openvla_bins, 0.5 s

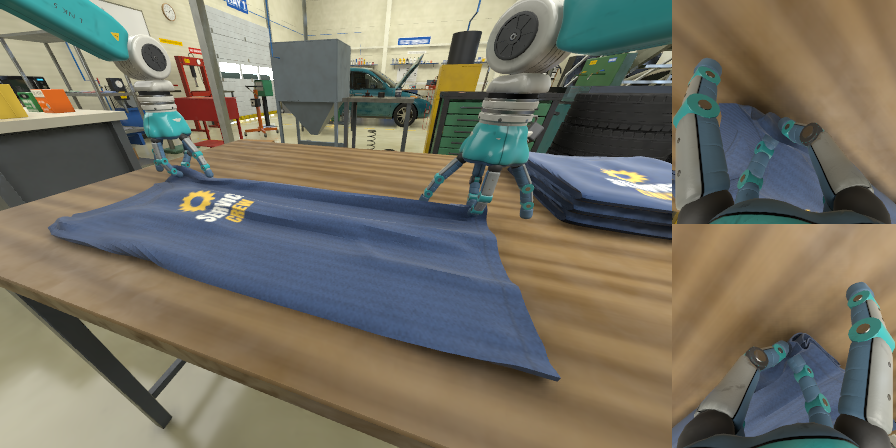R 224 -30 369, 0 85 53, -31 50 -81, 1, tips 0 -2 124, 75 0 122, 0 13 124, -76 0 122. L -361 -127 530, 1 85 52, 31 -50 81, 0, tips 0 1 124, 75 0 122, 0 -12 123, -75 0 122. Base. Head 26 32. Camera 198, 0 -85 -52

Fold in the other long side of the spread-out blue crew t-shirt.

130 127 132 128 128 128 129 128 74 145 142 128 119 128 183 150 116 128 121 130 127 133 128 128 128 135 128 183 145 141 128 120 128 73 150 115 128 121 128 128 128 128 128
